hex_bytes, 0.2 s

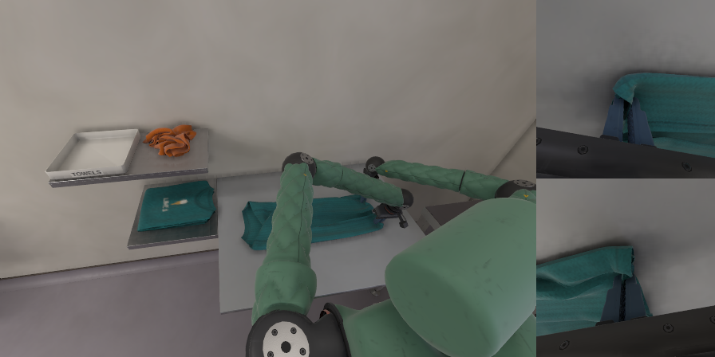R 515 948 883, -6 98 -18, 98 9 15, 3. L 544 949 744, -12 97 19, -98 -9 -15, 7. Base. Camera 966, 1 67 74, 100 -2 0

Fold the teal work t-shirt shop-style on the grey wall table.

8007EC80B800800800FA580080F800800800800EE4800800800
